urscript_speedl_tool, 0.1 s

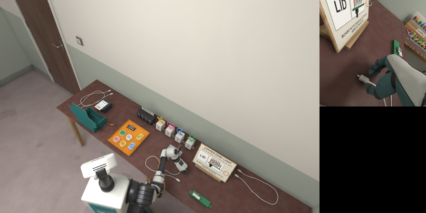R 256 1585 688, 5 100 5, 76 0 -65, 26, tips 15 26 124, 24 67 125, 7 68 125, -10 41 66, -21 39 59. Base. Camera 1617, 3 76 65, 100 -4 0

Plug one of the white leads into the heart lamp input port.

speedl(in_tool([-0.008, -0.003, 0.039, 0.00, 0.00, 0.00]), a=5)
rq_move(186)
set_thumb([0.000, 0.000, 0.000])
set_index([0.000, 0.000, 0.000])
set_middle([0.000, 0.000, 0.000])
set_ring([0.000, 0.000, 0.000])
set_little([0.000, 0.000, 0.000])
set_base([0.000, 0.000, 0.00])
